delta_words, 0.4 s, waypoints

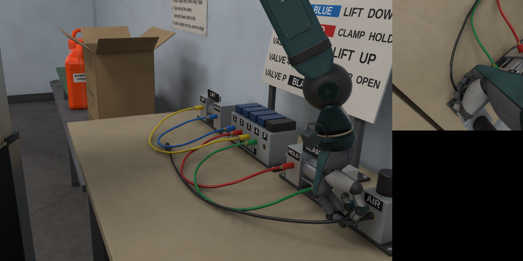R 271 363 593, 50 67 -56, -25 72 64, 0, tips 18 38 105, 19 54 107, 7 44 69. Base. Camera 406, 0 32 95, 100 -1 0

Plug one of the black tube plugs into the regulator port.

R right 2 up 1 tipaway 0 open 1t503519488i503482488m500500497 B500500500
